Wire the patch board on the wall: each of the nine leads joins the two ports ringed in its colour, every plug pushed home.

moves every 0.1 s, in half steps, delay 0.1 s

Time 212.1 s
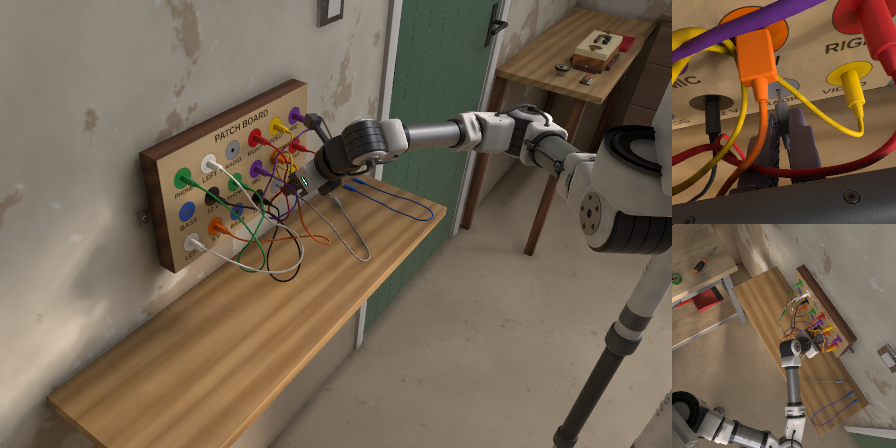C538 R484656482442571540557500582010e600626494

R489502510
R489502510
R486502511
R483502512
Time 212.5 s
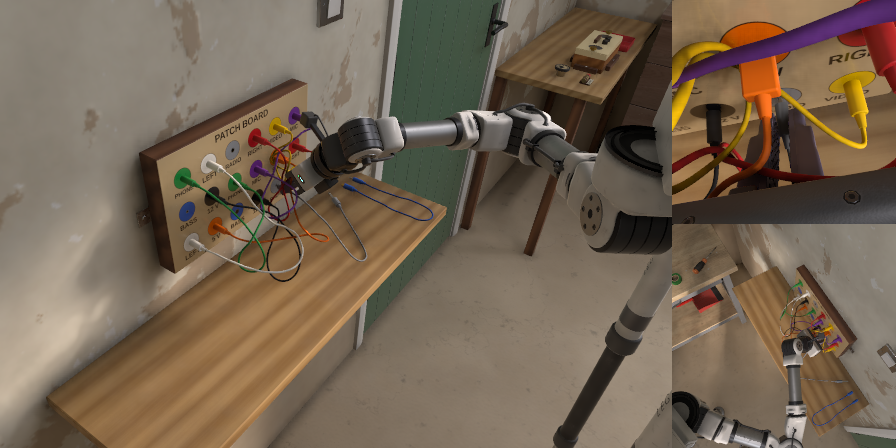C538 R482656483442571540557500582010e599626494

R483502514
R482502516
R481502518
R497502501500500500500
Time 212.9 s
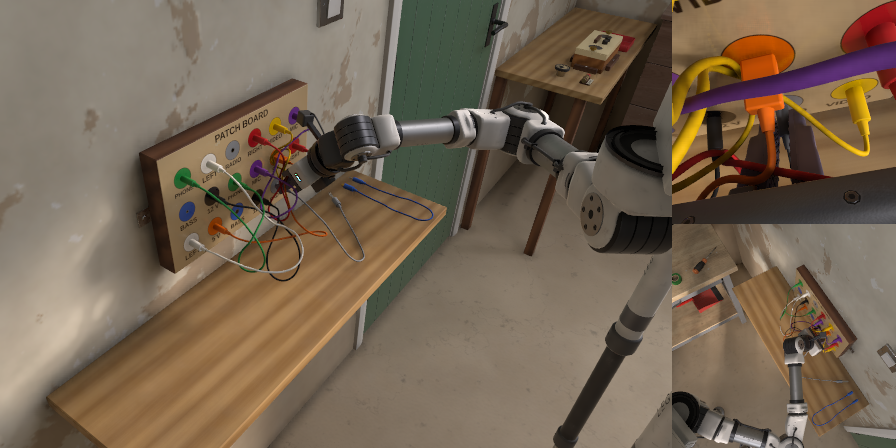C538 R481656484443572539557500582010e598625494

R499502502503500503500
hold
hold
hold
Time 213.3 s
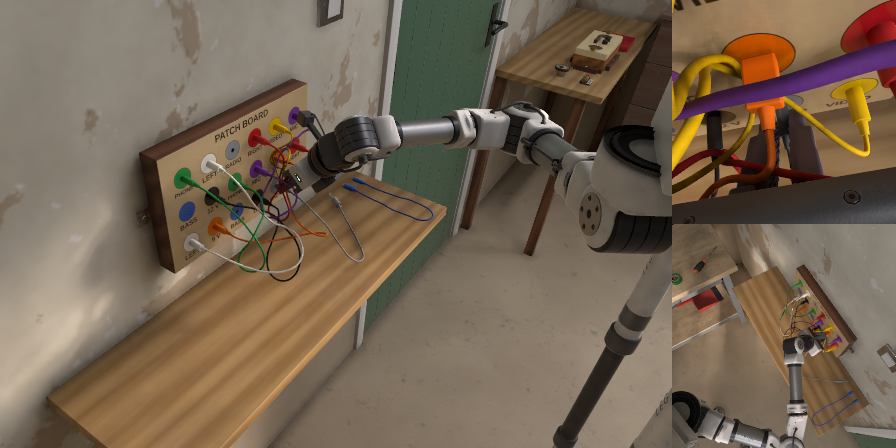C538 R481656484443571540557500582010e598625494

hold
R500500500500500500500
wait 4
R500500500500500500524
hold
hold
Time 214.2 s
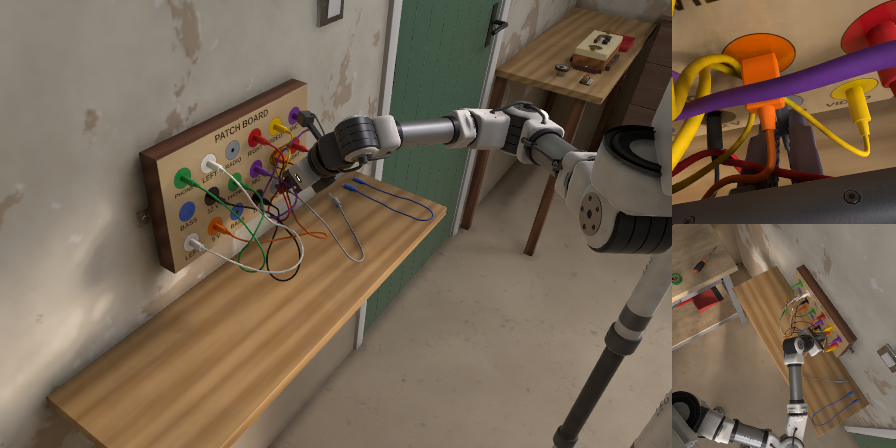C538 R481656484443571540557499582010e598625494

hold
hold
hold
R509496495499500502500
